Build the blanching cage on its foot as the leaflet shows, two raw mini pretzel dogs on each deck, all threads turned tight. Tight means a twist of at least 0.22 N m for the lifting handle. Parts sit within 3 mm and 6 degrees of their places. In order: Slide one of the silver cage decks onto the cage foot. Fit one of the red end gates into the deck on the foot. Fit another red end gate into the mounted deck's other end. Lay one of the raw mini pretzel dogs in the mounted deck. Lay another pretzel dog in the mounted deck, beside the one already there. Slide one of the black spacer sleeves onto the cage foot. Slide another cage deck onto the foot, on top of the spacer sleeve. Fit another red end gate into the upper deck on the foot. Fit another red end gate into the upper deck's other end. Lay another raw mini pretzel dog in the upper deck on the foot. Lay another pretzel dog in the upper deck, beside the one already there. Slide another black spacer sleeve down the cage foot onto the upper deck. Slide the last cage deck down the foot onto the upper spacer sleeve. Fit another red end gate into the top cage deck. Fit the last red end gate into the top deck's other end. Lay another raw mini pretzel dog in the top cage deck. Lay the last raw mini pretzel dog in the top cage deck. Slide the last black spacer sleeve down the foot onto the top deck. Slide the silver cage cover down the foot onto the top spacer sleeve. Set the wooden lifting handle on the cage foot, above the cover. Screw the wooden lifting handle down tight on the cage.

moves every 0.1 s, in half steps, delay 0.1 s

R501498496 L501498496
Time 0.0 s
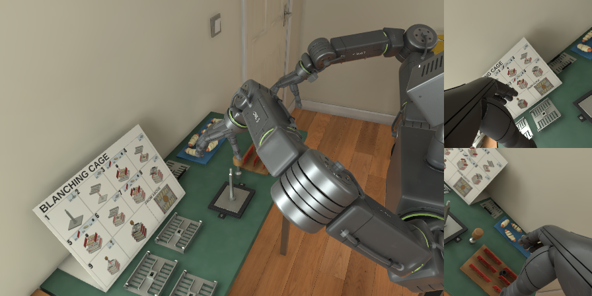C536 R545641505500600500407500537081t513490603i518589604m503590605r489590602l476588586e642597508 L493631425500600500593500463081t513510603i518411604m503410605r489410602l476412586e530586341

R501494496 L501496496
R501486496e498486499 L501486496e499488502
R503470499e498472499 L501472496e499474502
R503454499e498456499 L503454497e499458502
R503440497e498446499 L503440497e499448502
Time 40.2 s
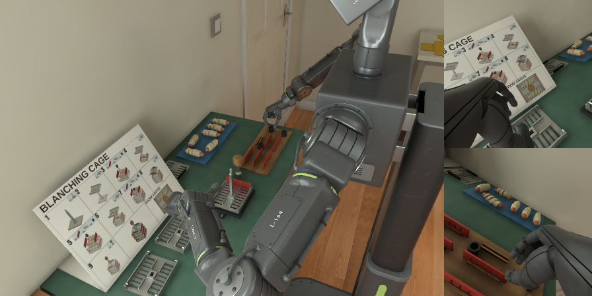C536 R541695552489597476410500543015t513525605i520553605m506553605r492534555l482533550e623603548 L465681424509593535581514443018t514482591i514439592m505464562r492466555l482467550e504627326

R483548457
R490542474
R496534486
R500524494
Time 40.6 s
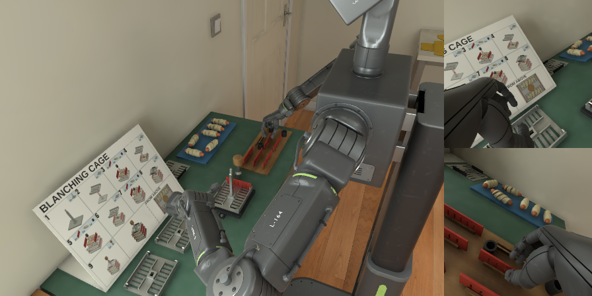C536 R538702546489597477410500544015t513525605i520553605m506553605r492534555l482533550e622612547 L464681424509593535581514443018t514482591i514439592m505464562r492466555l482467550e504627326

hold
hold
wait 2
Rt500504500i500498501m500497500
Rt500506500i500496501m500494500
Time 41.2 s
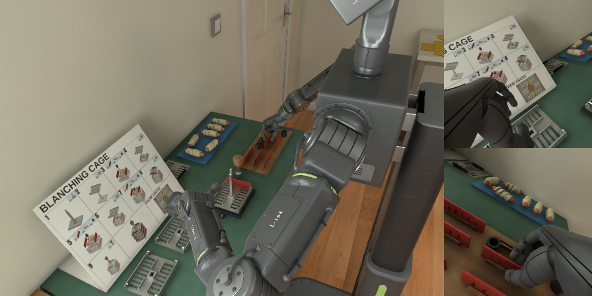C536 R538705545489597477410500544015t513525605i520553605m506553605r492534555l482533550e622616547 L465681424509593535581514443018t514482591i514439592m505464562r492466555l482467550e504627326

Rt500506500i500495500
Rt500506500i500493500m500494500
Rt500506500i500493500m500494500
Rt500505500i500493500m500494500
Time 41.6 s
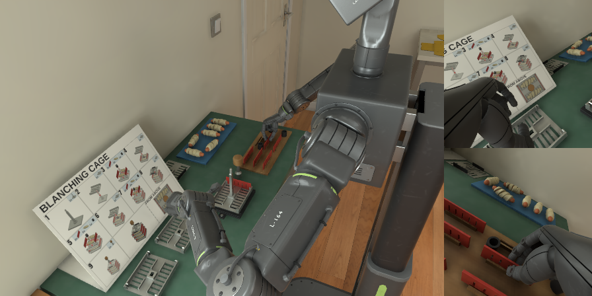C536 R538705545489597477410500544003t513532605i520548606m506547606r492534555l482533550e622616547 L465681424509593535581514443018t514482591i514439592m505464562r492466555l482467550e504627326

Rt500505498i499497498m499498498
Rt501508496m499498497r500500498l501500498
R501496498
R501478498r500500497
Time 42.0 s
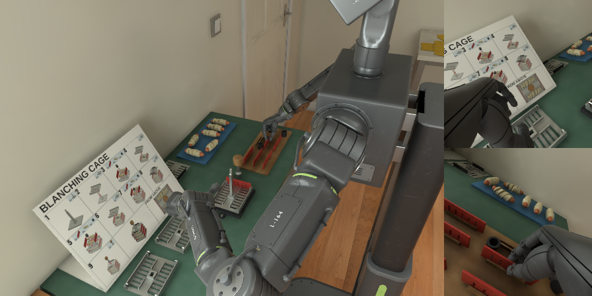C536 R538705545489597477410500544000t513533605i520545606m505545605r492534555l482533549e622616547 L465681424509593535581514443018t514482591i514439592m505464562r492466555l482467550e504627326

R495456496t501505498m500497499l500500498
R473428485
R445410469r500500498
R412404446499496502500
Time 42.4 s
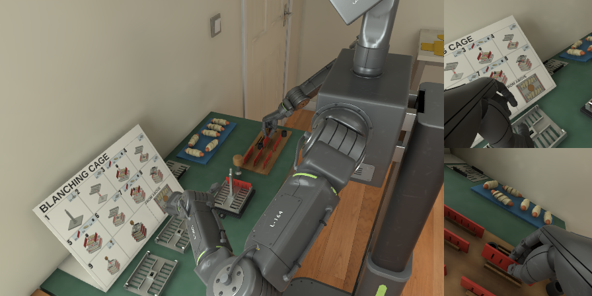C536 R536700545489597477410500544000t513534604i520546605m505546605r492534552l482533547e622612547 L465681424509593535581514443018t514482591i514439592m505464562r492466555l482467550e504627326

R392412425499488502500r500501498l500501499e459550504
R379424406500472500500e434576502
R375436392500454500500
R374450381500438500500
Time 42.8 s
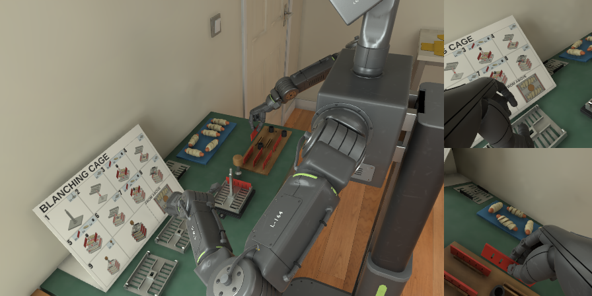C536 R521686536489597477408499540000t513534604i520546605m505546605r492534550l482534545e617617548 L465681424509593535581514443018t514482591i514439592m505464562r492466555l482467550e504627326

R377460374497428501500
R381470367499422502500
R390478359499418502500
R399488352500416500500
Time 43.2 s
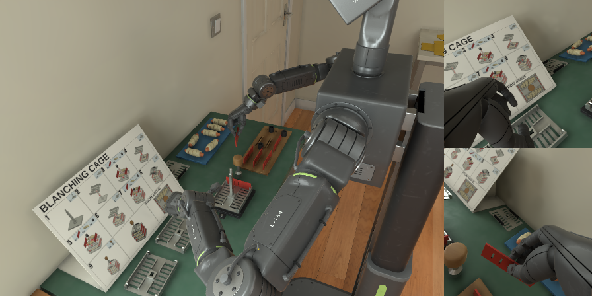C536 R502679517499597474400500506000t513534604i520546605m505546605r492534550l482534545e598631546 L464681424509593535581514443018t514482591i514439592m505464562r492466555l482467550e504627326

R407498346500414500500
R420510339499414502500
R433522335501414503500
R455536334501416503500
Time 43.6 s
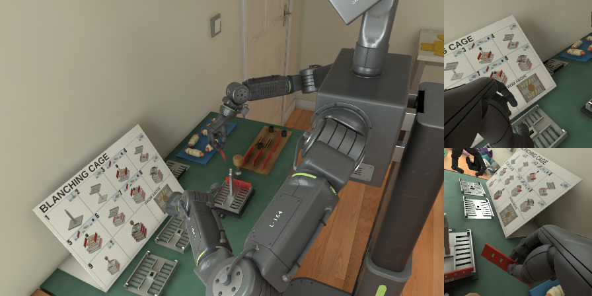C536 R487679494511597476408501461000t513534604i520546605m505546605r492534550l482534545e573639539 L464681424509593535581514443018t514482591i514439592m505464562r492466555l482467550e504627326

R478548335501420503500
R508560345499426502500
R533568359499432502500
R551564388499446502500t500505498
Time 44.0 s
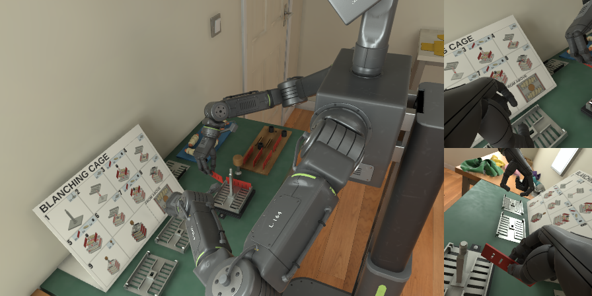C536 R481686468520597483434501425000t513534604i520546605m505546605r492534550l482534545e554644524 L464681424509593535581514443018t514482591i514439592m505464562r492466555l482467550e504627326

R558556420499458502500
R545536453499474502500
R528520480
hold
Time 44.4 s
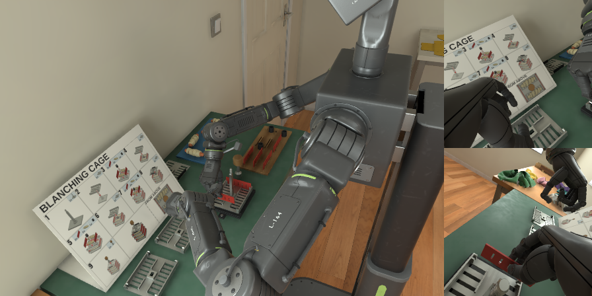C536 R489695453523597489456500410000t513533604i520546605m505546605r492534550l482534545e551649517 L464681424509593535581514443018t514482591i514439592m505464562r492466555l482467550e504627326

hold
hold
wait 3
R503498503
hold
